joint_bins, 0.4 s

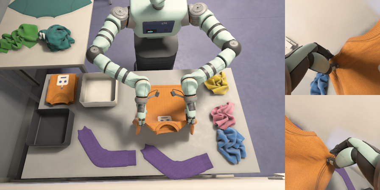R joints 102 49 -83 88 63 -80 110, 708 -114 909, 31 -1 -95, 94 -17 30, 0, tips 14 37 103, 18 49 105, 5 44 104. L joints 101 50 -81 89 62 -78 108, 709 121 908, 31 0 -95, -94 -16 -31, 0, tips 14 -35 103, 18 -47 105, 4 -46 104. Torso joints 145. Base. Camera 965 -98 1797, -42 -1 -91, 3 100 -3

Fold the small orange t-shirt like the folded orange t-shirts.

136 135 134 137 117 123 133 0 128 128 128 128 128 128 128 128 128 138 135 131 137 118 123 136 0 128 128 128 128 128 128 128 128 128 128 128 128 128
